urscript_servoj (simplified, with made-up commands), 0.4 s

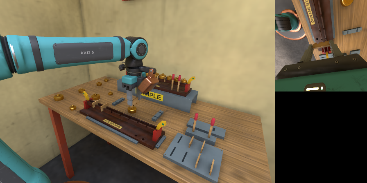R joints -6 -21 112 -1 88 72, 440 39 179, 0 -1 -100, 91 41 0, 55. Base. Camera 147 -459 479, 48 78 -41, 85 -52 1
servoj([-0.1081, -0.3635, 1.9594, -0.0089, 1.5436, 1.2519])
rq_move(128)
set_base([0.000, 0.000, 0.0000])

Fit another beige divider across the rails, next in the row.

servoj([-0.3940, -0.3825, 2.0438, 0.0025, 1.4795, 1.5372])
rq_move(151)
